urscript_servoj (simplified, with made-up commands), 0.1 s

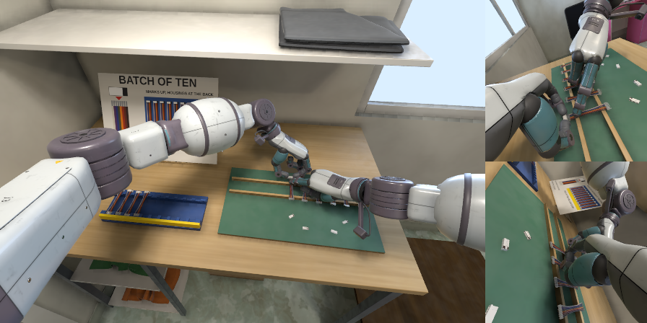R joints 93 68 -103 117 11 -23 41, 660 -238 20, 44 -4 -90, 57 79 24, 0, tips 44 96 117, 41 136 150, 7 50 81. L joints 94 13 -87 65 110 -60 -46, 724 -164 18, -23 -2 -97, 0 100 -2, 3, tips 24 -41 133, 27 -74 135, 9 -56 78. Torso joints 469. Base. Head 0 46. Camera 200 0 630, 70 0 -71, 0 -100 0
right: servoj([1.6318, 1.1840, -1.7921, 2.0488, 0.1856, -0.3990, 0.7091])
right: rq_move(255)
right: set_thumb([0.044, 0.096, 0.117])
right: set_index([0.041, 0.136, 0.150])
right: set_middle([0.007, 0.050, 0.081])
left: servoj([1.6439, 0.2197, -1.5240, 1.1293, 1.9178, -1.0412, -0.8010])
left: rq_move(248)
left: set_thumb([0.024, -0.041, 0.133])
left: set_index([0.027, -0.074, 0.135])
left: set_middle([0.009, -0.056, 0.078])
set_torso([0.469])
set_base([0.000, 0.000, 0.0000])
set_head([-0.0010, 0.7980])

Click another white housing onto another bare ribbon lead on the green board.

right: servoj([1.6829, 1.1538, -1.8544, 2.0377, 0.2579, -0.4513, 0.6424])
right: set_index([0.044, 0.115, 0.154])
right: set_middle([0.007, 0.050, 0.080])
left: servoj([1.6434, 0.2154, -1.5219, 1.1187, 1.9199, -1.0450, -0.8073])
left: rq_move(254)
left: set_thumb([0.025, -0.047, 0.130])
left: set_index([0.028, -0.067, 0.132])
set_base([0.000, 0.000, 0.0003])
